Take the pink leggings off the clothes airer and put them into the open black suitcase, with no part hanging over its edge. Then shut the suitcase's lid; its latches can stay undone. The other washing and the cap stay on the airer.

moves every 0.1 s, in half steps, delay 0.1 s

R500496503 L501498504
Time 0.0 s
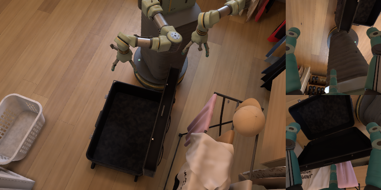C565 R477796439500600500591500542142t500418647i571541647m429541647e543753452 L582778458500600500409500458142t500582647i571459647m429459647e636723503

hold
R500496503500500503500t500501500 L504498504
R503494500503498509500 L515498510
R503490497505496517500i499500500m501500500 L534498517
R504484493511492528500t500502501i497498501m503498501 L563498530
R504480490515488541500t500506502i492495503m508495503 L594498542
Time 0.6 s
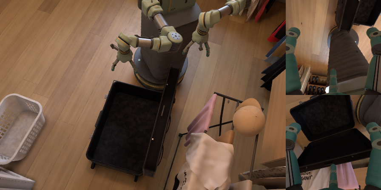C565 R477796438496600502590503543142t500419647i571541647m429541647e545755452 L584778459500600500409500458142t500582647i571459647m429459647e638723503

R509474483519484554500t500503501i497498501m503498501 L620496554
R512470478522482563500t500508502i489494503m511494503 L636496563
R517464469522480568500t500499499i502501499m498501499 L639496565
R523460461520478570500t500506501i491495502m509495502 L635498564
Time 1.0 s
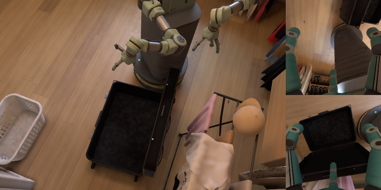C565 R477792436469594510583522551133t500425649i564537649m436537649e552766456 L601778466500600500409500458142t500582647i571459647m429459647e654722513

R527456454519476571500t500499498i503502497m497502497 L615498555
R533454448516476571500t500504500i496498500m504498500 L590498544
R539452445517474572500t500512501i487492501m513492501 L559498529
R545450443519476571500t500502500i500500499m500500499 L532498516
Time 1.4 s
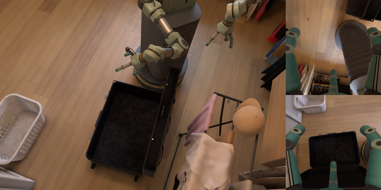C565 R480785429433573513562545564127t500427648i561535648m439535649e558782463 L621778475500600500409499458142t500582647i571459647m429459647e670723527

R547450445520476572500t500506500i494497500m506497500 L514498509
R549450447522480571500t500495498i508505497m492505497
R547454454523484572500t500499499i503502499m497502499
R546458458525488574500t500498498i505503498m495503498
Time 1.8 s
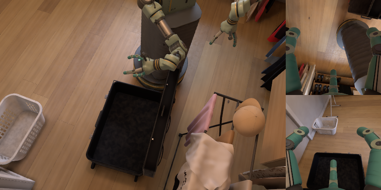C565 R487776419408538509531557576113t500434648i555532649m445532649e558794469 L626778477500600500409500458142t500582647i571459647m429459647e672723530

R543462464526492572500t500500499i501500499m499500499
R541466468526496572500t500501499i502501499m498501499
R539470474526500572500t500503500i500499500m500499500
R534476478527504574500t500507501i495497501m505497501
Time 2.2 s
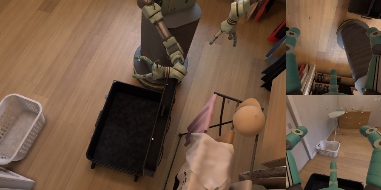C565 R495768412400497506503552585121t500432647i559534647m441534647e554803471 L626778477500600500409500458142t500582647i571459647m429459647e672723530

R530480482526508575500t500501500i497498500m503498500
R526484486525512574500t500503501i494497501m506497501
R523486489523516572500t500510501i486492501m514492501
R519488490520520572500t500500501i498499500m502499500
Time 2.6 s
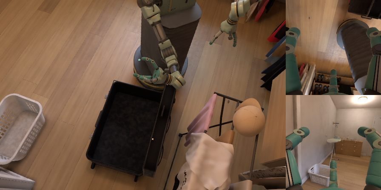C565 R501763409411455506488537592112t500436647i556532647m444532647e545813472 L626778477500600500409500458142t500582647i571459647m429459647e672723530

R516490493519522571500t500505500i491495500m509495500
R511492494517526572500t500494498i505503498m495503498
R509492497516528571500t500498499i501501499m499501499
R506494500513530571500t500499499i504503499m496503499
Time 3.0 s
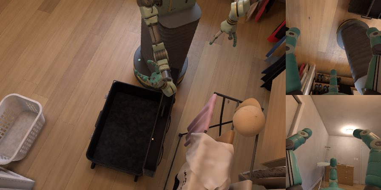C565 R505761407437423508487521597097t500441648i548527648m452527648e532819471 L626778477500600500409500458142t500582647i571459647m429459647e672723530

R507494502512532569500t500501500
R507494502509534569500t500502500i501500500m499500500
R507494502508536568500
R508496503505536568500t500502500
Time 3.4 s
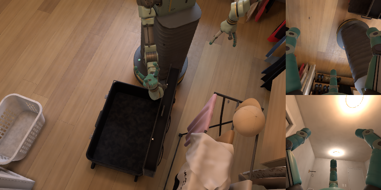C565 R507760407474404510499511599104t500440647i551530647m449530647e516824471 L626778477500600500409500458142t500582647i571459647m429459647e672723530

R508496503502538568500t500503500i497499500m503499500
R510498504499540568500t500508500i491495500m509495500
R513500504498542566500t500501500i498499500m502499500
R517504506495542566500t500508500i490494500m509494500
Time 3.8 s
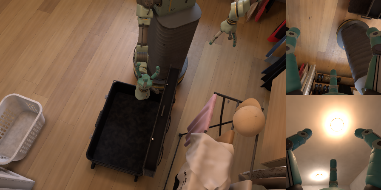C565 R510760407515402509516512598096t500444647i549528647m452528647e499825472 L626778477500600500409500458142t500582647i571459647m429459647e672723530

R524508505494542565500t500499500i501501500m499501500
R530512505491542565500t500501500i495497500m505497500
R538516502491542565500i503501500m498501500
R545522501489540564500i500500499m500500499
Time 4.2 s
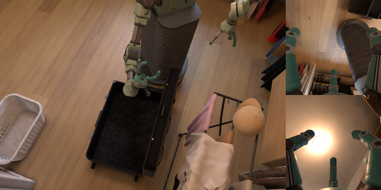C565 R514762407551414504533524591088t500447647i544526647m456526647e483823474 L625778477500600500409500458142t500582647i571459647m429459647e672723530

R557528501488540565500t500501500i498499500m502499500
R569534499488538565500t500505500i492495499m508496499
R585542501488536568500t500501500i498499500m502499500
R598548500485534568500t500508499i491495499m509495499
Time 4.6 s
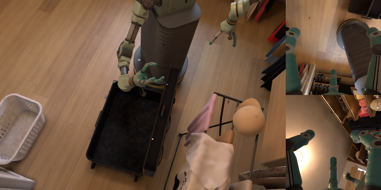C565 R524767406579439494540544580083t500448647i542524647m458524647e472822478 L625778477500600500409500458142t500582647i571459647m429459647e672723530

R610558501484530569500t500504500i501501500m499500500
R622564502482526570500t500504500i495497500m505497500
R629574503479522570500t500507499i491495498m509495498
R634580503474518570500t500501500i499500500m501500500
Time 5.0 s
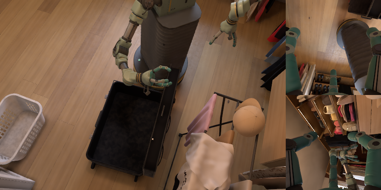C565 R542778405594472482532565569073t500454647i538522646m463522646e465818479 L625778477500600500409500458142t500582647i571459647m429459647e672723530

R634588500469514569500t500501500i500500501m500500501
R634594497465510567500t500500501i502501501m498501501
R630600493460506565500t500502500i498499500m502499500
R625604490455500563500t500508499i490494498m510494498
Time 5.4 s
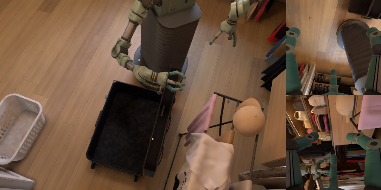C565 R564793405597506475509583554066t500457647i535520647m466520647e466812472 L625778477500600500409500458142t500582647i571459647m429459647e672723530

R618604489454496559500t500505500i498499500m502499500
R610602487453494555500t500504500i496498500m504498500
R593588490458494546500t500507498i493496498m507496498
R574568492467494535500t500501500i502501500m498501500
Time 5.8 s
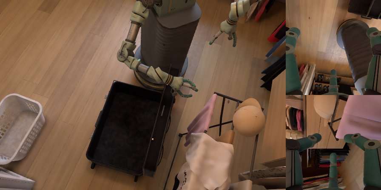C565 R583812402591531471478593531055t500463646i530517646m470517646e477809464 L626778477500600500409500458142t500582647i571459647m429459647e672723530

R547544496477496522500i504502501m496502501
R527524499487498513500
R511510500
R504500501497500503500
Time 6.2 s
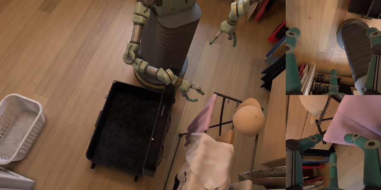C565 R593822401586540468463592515055t500464646i531518646m470518646e486809461 L626778477500600500409500458142t500582647i571459647m429459647e672723530

R501498501
hold
hold
hold
hold
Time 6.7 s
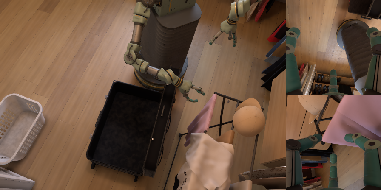C565 R594822401585541468462591514056t500464646i531518647m469518647e486809461 L626778477500600500409500458142t500582647i571459647m429459647e672723530

hold
R500494506 L499496504
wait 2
L500496503
hold
R500496503
hold
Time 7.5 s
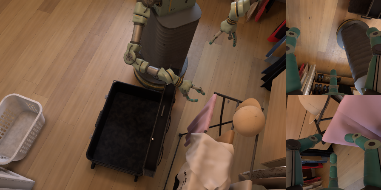C565 R594822401585541468462591514056t500464646i531518647m469518647e486809461 L626777477500600500409500458142t500582647i571459647m429459647e672723530

R504498501
R514502497
R537512489t500501500
R564524480
R582532476500502500500i497498500m503498500
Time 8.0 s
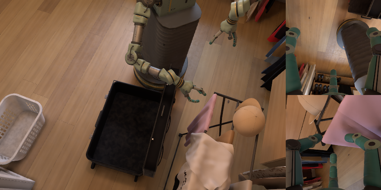C565 R597823400585541468462591514056t500464646i531518647m469518647e489809460 L625777477500600500409500458142t500582647i571459647m429459647e672723530

R588536473t500505499i493496498m507496498
R580530476t500501500i499499500m501499500
R562526481t500504499i496497499m504497499
R544516485t500501501i500500501m499500501
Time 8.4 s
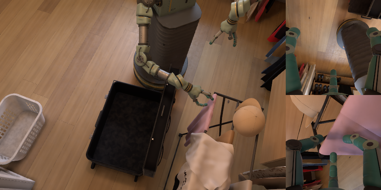C565 R611829395585541467462591515048t500467646i527516646m473516646e504810459 L626778477500600500409500458142t500582647i571459647m429459647e672723530

R527512490t500502500i497499500m503499500
R516504496t500500501i501501501m499501501
hold
hold
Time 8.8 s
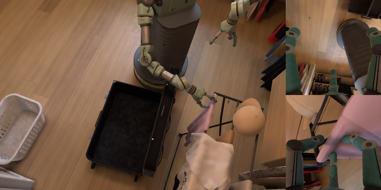C565 R616832393585541467462591515046t500469646i526515646m474515646e511809459 L626777478500600500409500458142t500582647i571459647m429459647e672723530

hold
Rt500505500i496497500m504497500
hold
Rt500506500i495497500m504497500
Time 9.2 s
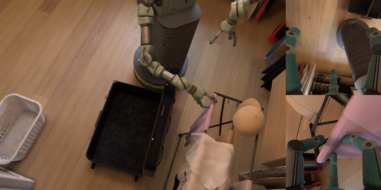C565 R616832393585541467462591515043t500471647i525515647m475515647e512809459 L626777478500600500409500458142t500582647i571459647m429459647e672723530

Rt500505500i495497500m505497500
Rt500505500i495497500m505497500
Rt500505500i495497500m505497500
Rt500506500i495497500m505497500
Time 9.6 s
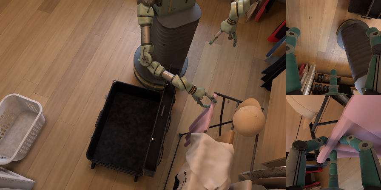C565 R616832393585541467462591515031t500477647i520512647m479512647e512809459 L626777477500600500409500458142t500582647i571459647m429459647e672723530

Rt500506499i495497499m505497499
Rt500507499i494497499m506497499
Rt500502499i494496499m505497499
Rm505496500
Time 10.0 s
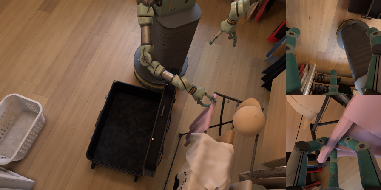C565 R616831393585541467462591515023t500479648i516510647m484510647e512809459 L626777478500600500409500458142t500582647i571459647m429459647e672723530

R500500503i495496499m505496499
Ri495496499m505496499
Ri495496499m506496499
Ri495496499m506496499
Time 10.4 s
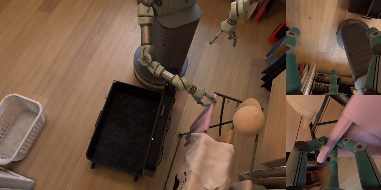C565 R616832393585541467462591515019t500478648i512508647m487509648e512809459 L626777478500600500409500458142t500582647i571459647m429459647e672723530

Ri495495499m506495499
Ri494495499m507494499
Ri498497499
Rm508494498
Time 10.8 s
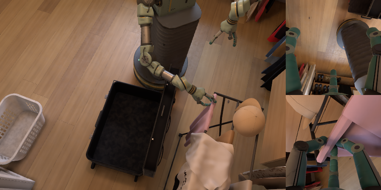C565 R616832393585541467462591515016t500477648i510507648m491507649e512809459 L626777477500600500409500458142t500582647i571459647m429459647e672723530

Rt500506498i494495497m506494496
Rt500510496i489492494m510492493
Rt500513495i484489491m515489490
R497494503t500514494i485489490m515489489
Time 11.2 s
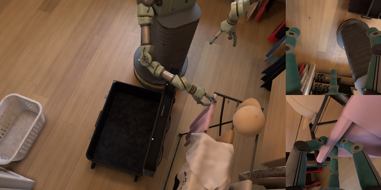C565 R616832393585541467462591515013t500477648i508507648m493507648e512809459 L626777477500600500409500458142t500582647i571459647m429459647e672723530

R494492503
R491492506
R487490507
R481486510
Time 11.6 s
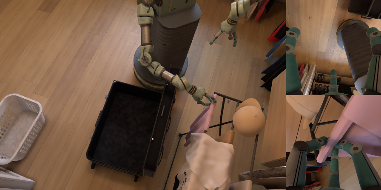C565 R616832393585541467462591515011t500478647i505507647m494507648e511809459 L626778477500600500409500458142t500582647i571459647m429459647e672723530

R477484511
R473480512 L497496506
R472472514
R470464512
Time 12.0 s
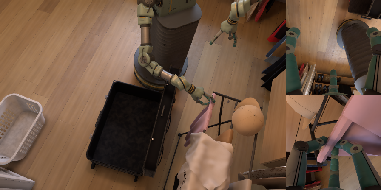C565 R614832394585542467461591515011t500478647i506508647m495508648e509810459 L626778477500600500409500458142t500582647i571459647m429459647e672723530

R470454512
R474442511
R479432510t500501500i499492498m501491498
R489430508t500502500i494487495m505486495 L497496506
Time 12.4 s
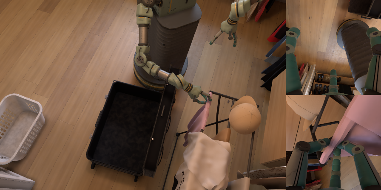C565 R609829396584543467460590516015t500485645i507514648m496515648e503809459 L626778477500600500409500458142t500582647i571459647m429459647e672723530

R494446508t500504498i489483491m510482491 L497496506
Rt500507496i487490491m513489491
hold
Rt500499503i496502502m503501502
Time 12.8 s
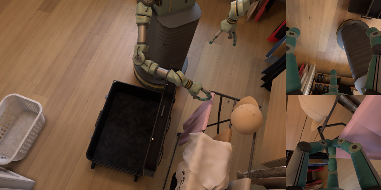C565 R608821397585540467462591514000t500488644i506500645m495500645e501807457 L626777478500600500409500458142t500582647i571459647m429459647e672723530

Ri497502501m501502501 L499498501
R499498504t500500502
Rt500504501i497501499
Rt500505500
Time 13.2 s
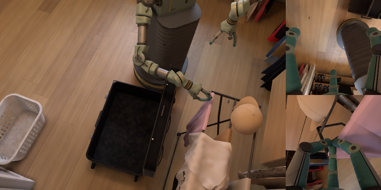C565 R608821396585541467462591515002t500487647i506502647m493502648e501807457 L626778478500600500409500458142t500582647i571459647m429459647e672723530

Rt500505500m503500499
Rt500506499
Rt500502499i496499498m504499498
Rt500504497i492496496m508496496
